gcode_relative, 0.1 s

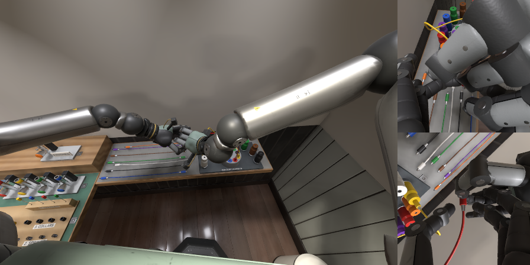R 500 81 1071, 61 46 -64, 6 78 62, 27, tips 0 -23 145, 23 41 147, 0 21 146, -23 41 147. L 507 94 1045, 20 -74 -64, -97 -22 -6, 4, tips 0 13 128, 23 -78 145, 0 -9 130, -23 -78 145. Base. Camera 135 8 1513, 69 6 -72, 8 -100 0

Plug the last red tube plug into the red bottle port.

T1 G91 G1 X0.0 Y0.0 Z0.0 A-0.2 B2.5 C1.9 S27.0
T2 G91 G1 X0.0 Y0.0 Z0.0 A0.0 B0.0 C0.0 S0.0
